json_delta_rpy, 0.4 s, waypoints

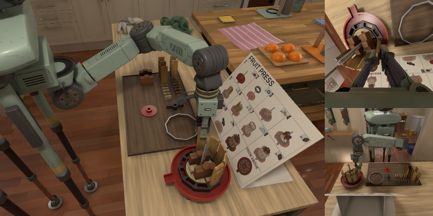R 601 -369 166, -1 -14 -99, 47 87 -13, 11. Base. Camera 301 -699 702, 30 64 -71, 91 -42 0

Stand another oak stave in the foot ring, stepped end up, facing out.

{"arm": {"position": {"x": -0.8, "y": 0.8, "z": -5.5}, "rotation": {"roll": 2.1, "pitch": 0.0, "yaw": -0.1}, "grip": 0.00}, "base": {"forward": -0.1, "left": 0.1, "turn_left": 0.0}}
